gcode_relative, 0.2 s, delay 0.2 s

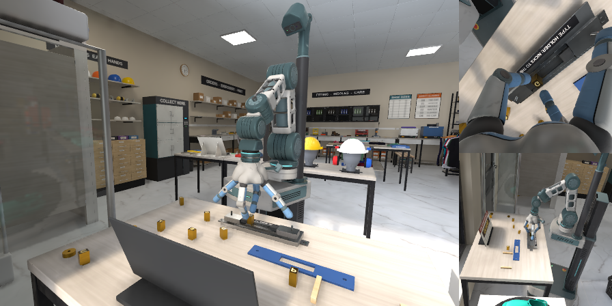R 303 236 58, 0 0 -100, 93 36 0, 32, tips 0 -26 157, 124 0 138, 0 25 157, -124 0 137. Base. Camera 765 706 324, -62 -77 -12, -78 63 1

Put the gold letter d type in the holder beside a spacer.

G91 G1 X10.4 Y-18.5 Z6.0 A0.1 B-0.1 C19.5 S32.2
